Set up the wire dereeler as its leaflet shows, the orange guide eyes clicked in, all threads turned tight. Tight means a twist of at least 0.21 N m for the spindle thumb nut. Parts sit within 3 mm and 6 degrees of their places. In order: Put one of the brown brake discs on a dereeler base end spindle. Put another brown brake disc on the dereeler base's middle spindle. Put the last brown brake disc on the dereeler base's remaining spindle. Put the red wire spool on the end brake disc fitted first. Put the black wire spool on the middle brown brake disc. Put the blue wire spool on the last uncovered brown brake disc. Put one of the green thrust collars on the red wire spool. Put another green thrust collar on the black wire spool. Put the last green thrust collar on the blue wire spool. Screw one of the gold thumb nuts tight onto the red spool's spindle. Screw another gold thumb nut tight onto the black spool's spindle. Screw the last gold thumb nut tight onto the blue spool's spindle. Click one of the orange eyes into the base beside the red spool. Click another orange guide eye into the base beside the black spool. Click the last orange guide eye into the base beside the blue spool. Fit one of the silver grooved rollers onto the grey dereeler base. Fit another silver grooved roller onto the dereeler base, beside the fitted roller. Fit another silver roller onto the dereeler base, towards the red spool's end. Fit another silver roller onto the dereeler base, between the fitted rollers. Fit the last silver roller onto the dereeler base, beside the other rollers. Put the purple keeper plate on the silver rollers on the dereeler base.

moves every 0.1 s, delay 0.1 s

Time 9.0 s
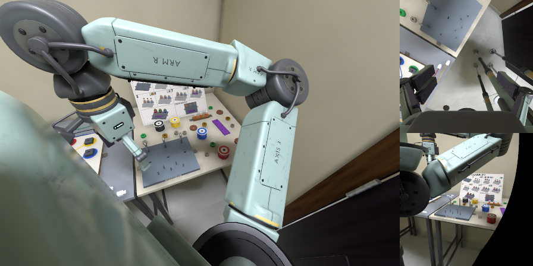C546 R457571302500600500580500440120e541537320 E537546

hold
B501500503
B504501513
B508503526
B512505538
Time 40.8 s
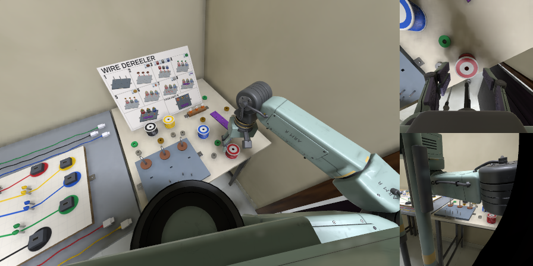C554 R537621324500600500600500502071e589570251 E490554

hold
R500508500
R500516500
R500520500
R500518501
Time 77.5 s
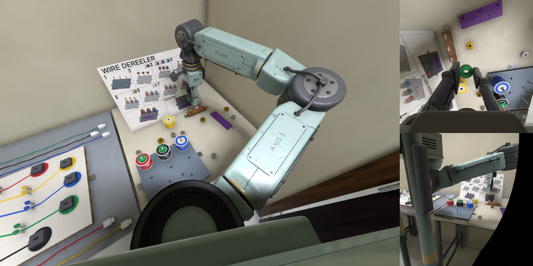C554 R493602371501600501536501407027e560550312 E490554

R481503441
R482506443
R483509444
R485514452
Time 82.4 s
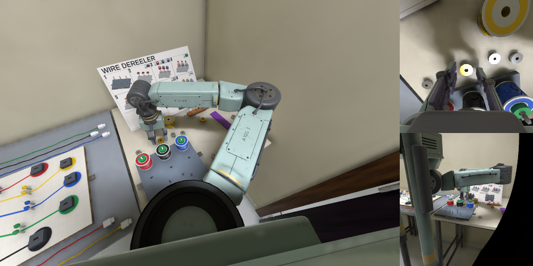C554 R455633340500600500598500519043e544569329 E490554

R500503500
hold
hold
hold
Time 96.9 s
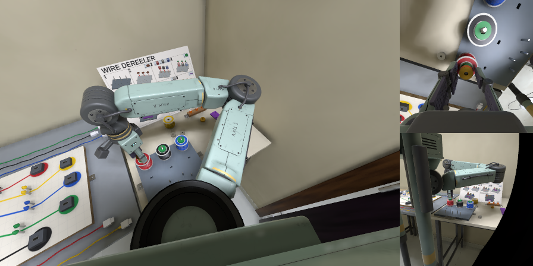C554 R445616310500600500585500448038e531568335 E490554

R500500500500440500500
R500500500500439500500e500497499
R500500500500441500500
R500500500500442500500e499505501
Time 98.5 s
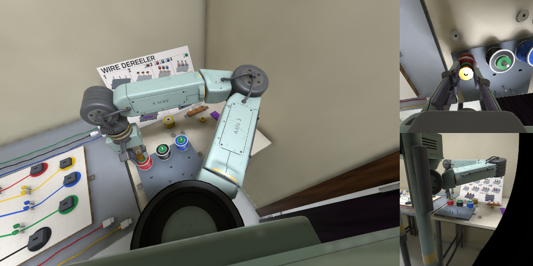C554 R445616310500600500597500523028e532558332 E490554

R499500499500560500500
R499500500500559500500
R499500500500558500500e501487496
R499500500500558500500e501495499
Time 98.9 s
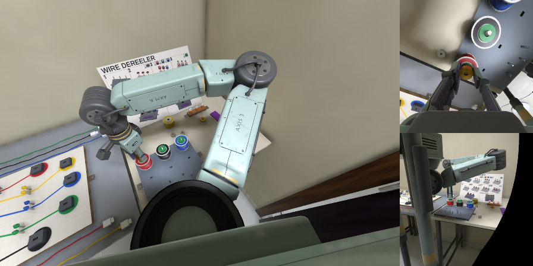C554 R445616310500600500579500438028e533549330 E490554

R500500500500559500500e501495498
R500500500500559500500e501500500
R500500500500559500500e501501500
R500500500500560500500e500503501
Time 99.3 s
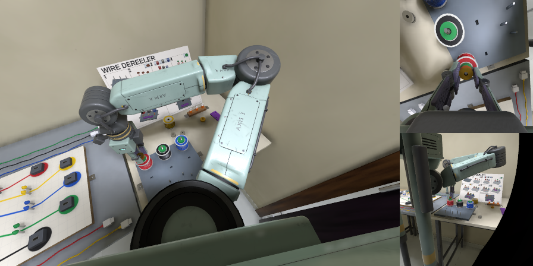C554 R445616310500600500504500400028e533547329 E490554

R500500500501560500500e500497499
R500500500501559500500e500500500
R500500500500560500500e500497499
R500500500500559500500e500502501
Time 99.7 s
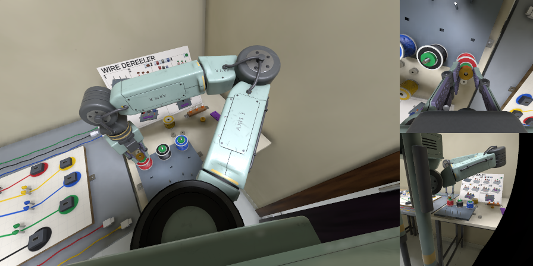C554 R445616310500600500424500435028e533547329 E490554

R501500500500559500500e500498499
R501500500500559500500e500501500
R501500500500559500500e500499499
R501500500500559500500
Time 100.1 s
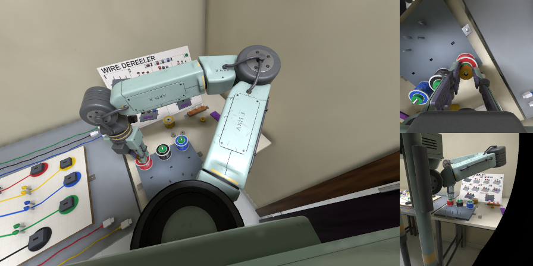C554 R445616310500600500401500517028e533547329 E490554

R501500499500556500500
R501500499500535500500
hold
hold
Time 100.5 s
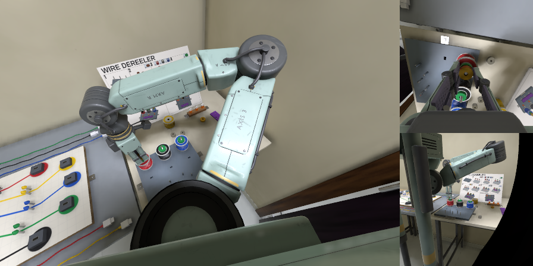C554 R445616310500600500438500579028e533541326 E490554

hold
R501500499500484500510e500510504
R500500499500467500500
R500500499500453500500
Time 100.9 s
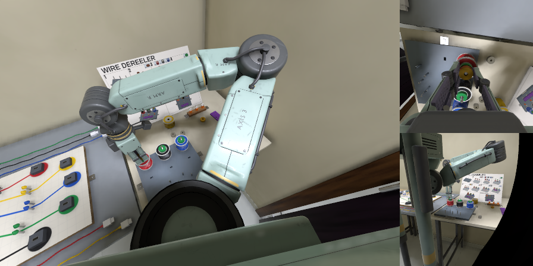C554 R445616310500600500433500575028e533542327 E490554

R500500500500445499500
R500500500500441499500e499526510
R500500500500442500500
R500500500500440500500
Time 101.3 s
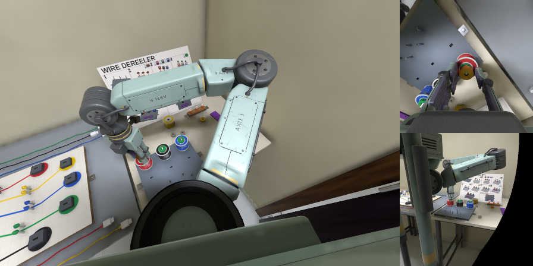C554 R445616310500600500400500508038e533551330 E490554

R500500500500440500500
R499500500500441500500
R500501500500441500500
R500500500500440500500e498522505
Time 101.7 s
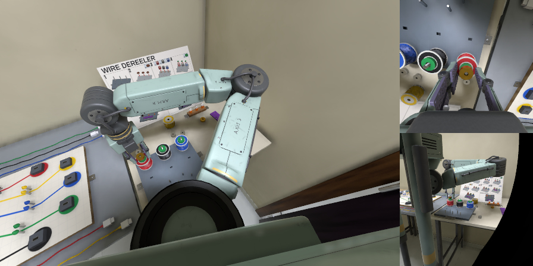C554 R445616310500600500431500428038e532560333 E490554

R500500500500442500500
R500500500500441500500
R500500500500442499500e499500501
R500500500500440499500e499498501
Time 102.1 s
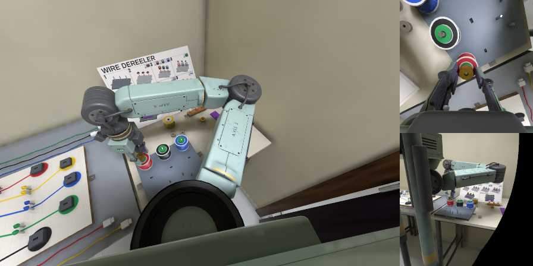C554 R445616310500600500511500401038e531568335 E490554

R500500500500441500500
R500501500500441500500e500496499
R500501500500441500500
R500499500500442500500e499502500
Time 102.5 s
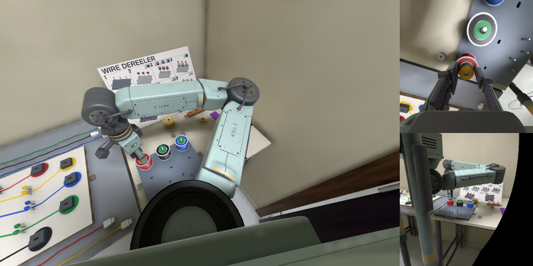C554 R445617310500600500585500447038e531568335 E490554

R500499500500441500500e501495499
R500500500500441500500
R500500500500441500500e499507501
R500501500500440500500e500496499
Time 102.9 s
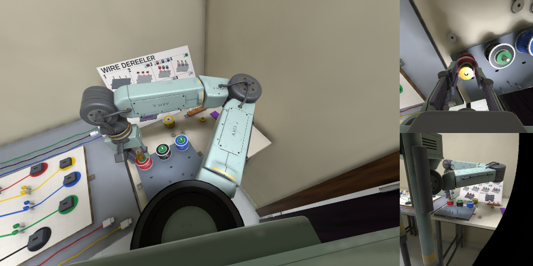C554 R445616310500600500595500530038e531567335 E490554

R500500500500441500500
R500499500500441500500
R500500500500447500487
R500500500500481500500
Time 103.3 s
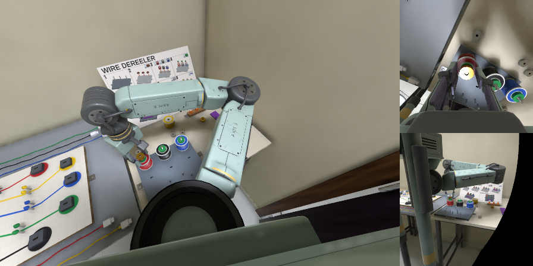C554 R445616310500600500537500593038e531570335 E490554

R500500500500518500500
R500501500500544500500
R500501500500555500500
R500500500500559500500
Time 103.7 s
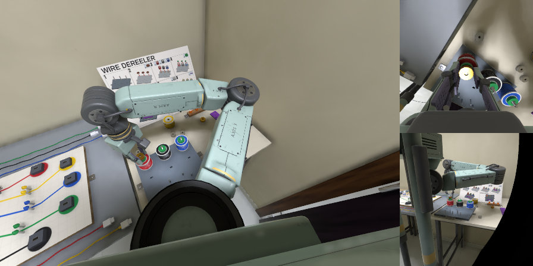C554 R445616310500600500546500589028e531569335 E490554

R499500500500559500500
R499500500500559500500
R500500500500559500500
R500500500500560500500
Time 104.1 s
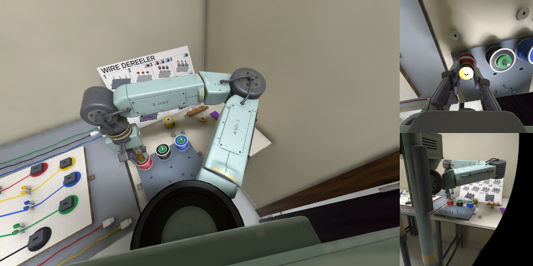C554 R445616310500600500598500521028e532561333 E490554

R500500500500559500500
R500500500500559500500
R500500501500559500500
R500500501500559500500
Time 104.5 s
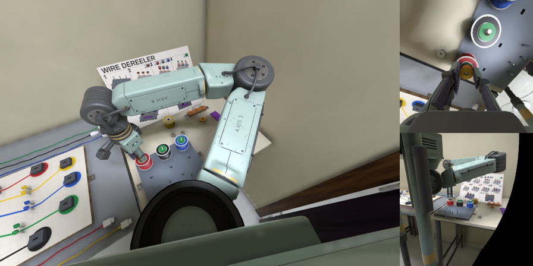C554 R445616310500600500578500437027e533552331 E490554

R500500501500559499500e499492498
R501500500500560499500e499497499
R501500500501560500500e500503501
R501500500501559500500e500500500
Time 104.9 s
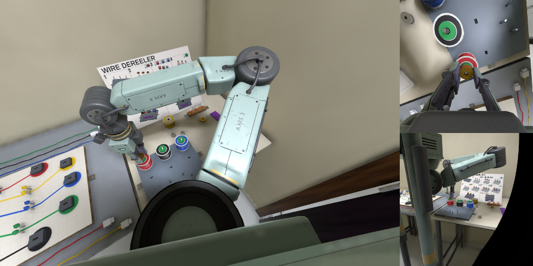C554 R445616310500600500500500400027e533547329 E490554

R501500500500558500500e500503501
R501500500500559500500e500497499
R501500499500559500500e499502501
R501500499500560500500e499498499
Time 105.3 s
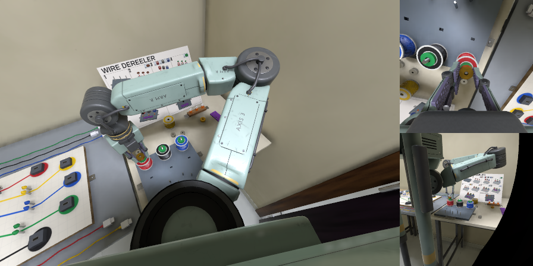C554 R445616310500600500424500435027e533547329 E490554

R501500499499560500500e499504501
R500500499499559500500e500500500
R500500499499559500500e499501500
R500500499500560500500e499500500
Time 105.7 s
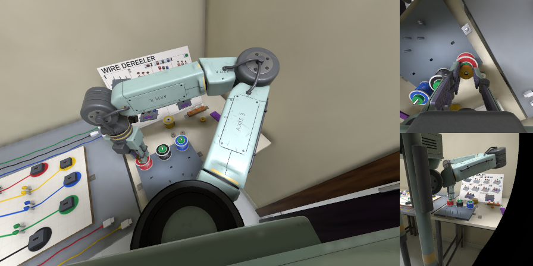C554 R445617310500600500402500518027e533547329 E490554

R500500499500554500500
R500500499500534500500
R499500499500513500500
hold
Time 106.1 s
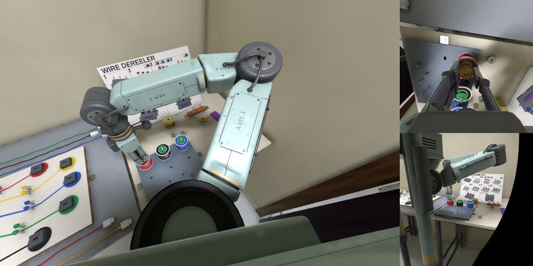C554 R445616310500600501439500580027e533544328 E490554

hold
R499500499499484500511
R500500499499467500500e501517506
R500500499499454500500
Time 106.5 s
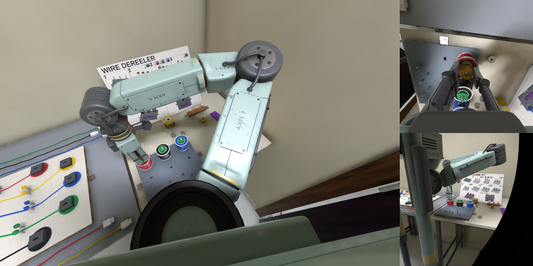C554 R445616310500600500435500576027e533545328 E490554

R500500500500446500500
R500500501500444500500
R500500500500442500500
R500500500500443500500e498524507
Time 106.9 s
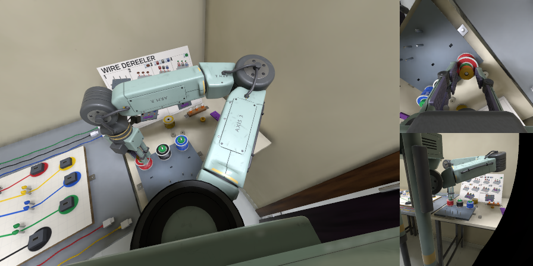C554 R445616310500600500401500510038e533553331 E490554

R500500500500443500500
R499501500500443500500
R500501500500443500500
R500500500500443500500
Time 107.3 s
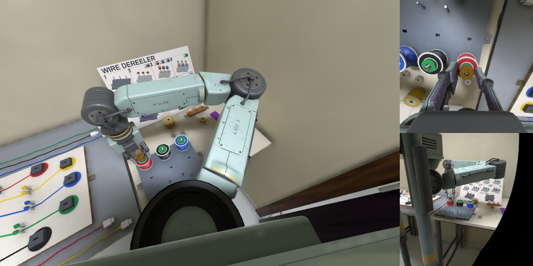C554 R445617310500600500428500431038e532563334 E490554

R500500500500442500500
R500500500500444500500e500505501
R500500500500442500500e501500500
R500500500500443500500
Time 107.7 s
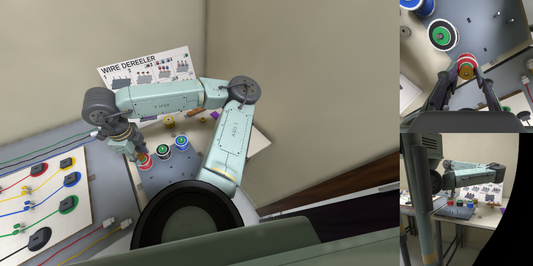C554 R445617310500600500505500400038e531568334 E490554

R500500500500443500500e499501500
R500500500500443500500e499496499
R500500499500442500500
R500500500500442500500e500496499
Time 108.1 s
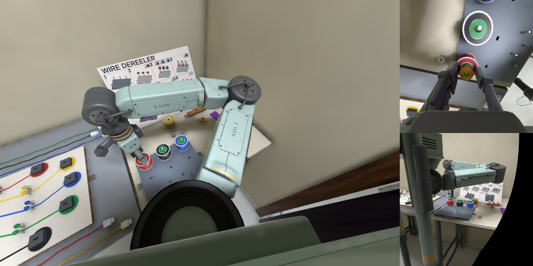C554 R445617310500600500578500437038e531568335 E490554

R500500500500442500500e500494499
R500500500500442500500
R500500500500448500480e499505501
R500500500500481500500
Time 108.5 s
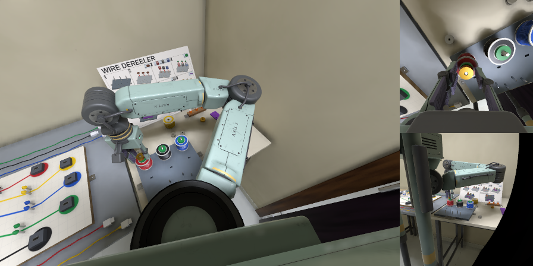C554 R445617310500600500598500518038e531569335 E490554

R500500500500518500500
R500500500500542500500
R500500500500553500500
R500500500500557500500
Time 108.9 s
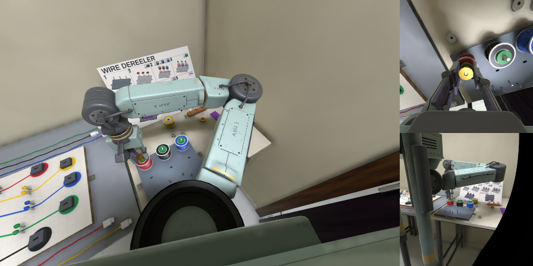C554 R445617310500600500600500508028e532565334 E490554

R500500500500558500500
R500500500500557500500
R500500500500556500500
R500500500500557500500
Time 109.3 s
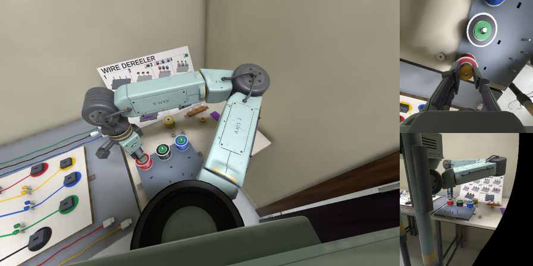C554 R445617310500600500571500430027e533557332 E490554

R500500500500557500500
R500500501500557500500
R500500501500558500500e499490496
R500500501500557500500e499495498
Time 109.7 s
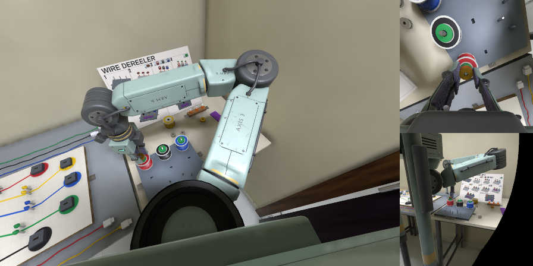C554 R445617310500600500494500400027e533548329 E490554

R500500501500557500500e499500500
R500500501500558500500e500500500
R501500501500558500500e500504501
R501501501500559500500e500503501
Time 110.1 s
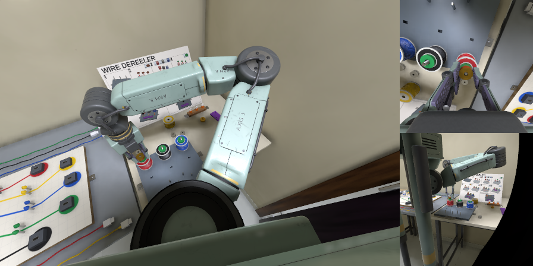C554 R445617310500600500422500438027e533547329 E490554

R501501501500559500500e500499499
R501500500500557500500e501501500
R501500500500557500500
R501500500500557500500e500485494
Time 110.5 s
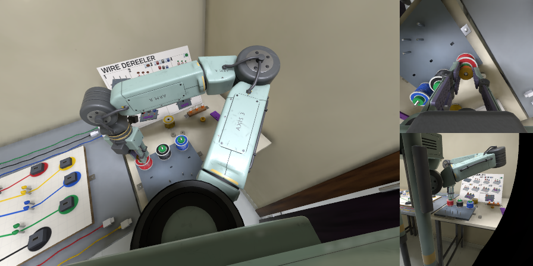C554 R445616310500600500402500519027e533547329 E490554

R500500499500481500500e499506502
hold
hold
hold
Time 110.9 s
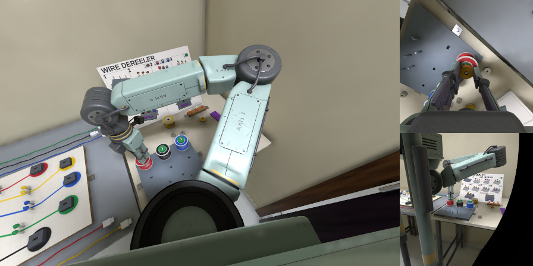C554 R445616310500600501404500529027e533547329 E490554

hold
R499499498499506500500
R499499498499513500500
R499499498499516500500
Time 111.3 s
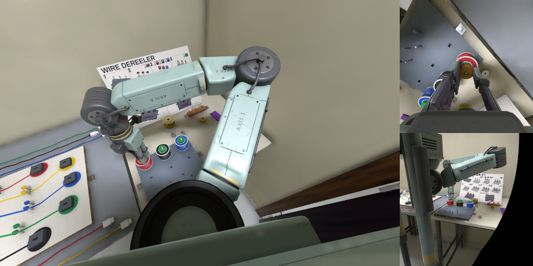C554 R445616310500600501404500527027e533547329 E490554

R499499498499514500500
R499499498499509500500
hold
hold
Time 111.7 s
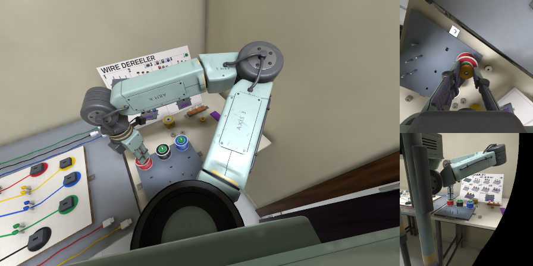C554 R445616310500600501411500546027e533544328 E490554

R499499498499507500500e500510504
R499499498499513500500e501515506
R499499498499516501500
R499499498499516501500e500501500
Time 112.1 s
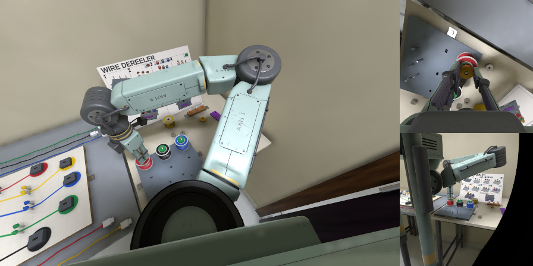C554 R445616310500600501416500554027e533547329 E490554

R499499498499510500500
R499499499499504500500
hold
hold
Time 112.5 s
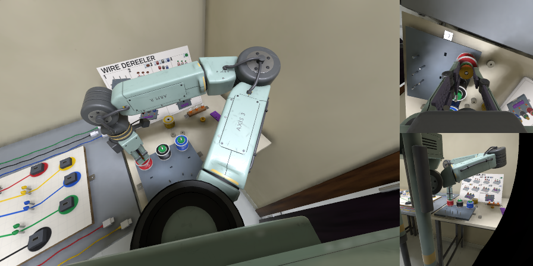C554 R445617310500600500424500565027e533547329 E490554

R499499499499501501513
hold
hold
R499499499
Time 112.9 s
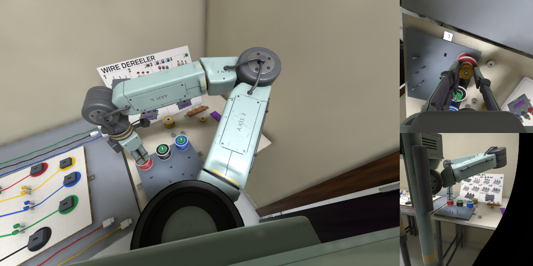C554 R445616310499600500425500566033e534547329 E490554

hold
hold
R500493500
R500481500
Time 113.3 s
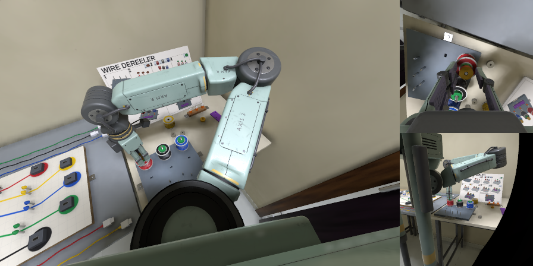C554 R445616310499600499425500566040e534547329 E490554

R503470503500496500500
R509465509500489499500
R518470519500476500503e520509493
R528485531500462500500e529528495
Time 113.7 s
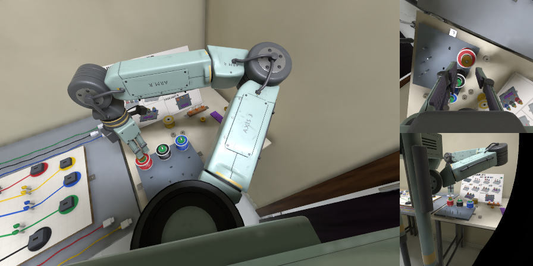C554 R448603313500600500418500557040e536544326 E490554

R536497540500452500500e533540494
R538506541500449500500e532543492
R538512541501449500500e528542490
R538515541501449499500
